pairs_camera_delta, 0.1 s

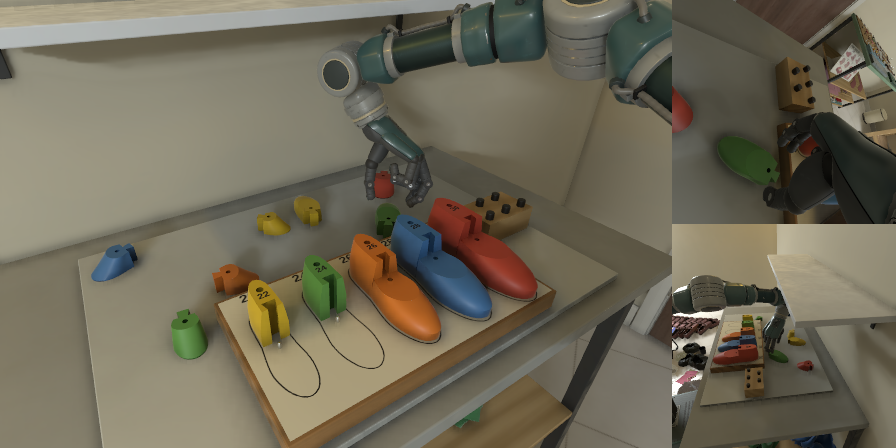R 96 -50 712, -12 91 39, 99 14 -1, 54, tips 15 12 125, 24 81 126, 6 81 125, -10 40 66, -21 39 59. Base. Camera 1226, -1 -84 -54

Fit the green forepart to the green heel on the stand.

position x=+0 y=+2 z=+17 rotation rx=+0.3 ry=+1.1 rz=+2.0 grip=+1 thumb thumb_x=+0 thumb_y=+0 thumb_z=+0 index index_x=+0 index_y=+0 index_z=+0 middle middle_x=+0 middle_y=+0 middle_z=+0 ring ring_x=+0 ring_y=+0 ring_z=+0 little little_x=+0 little_y=-1 little_z=+1 | base forward=+0 left=+0 turn_left=+0.0
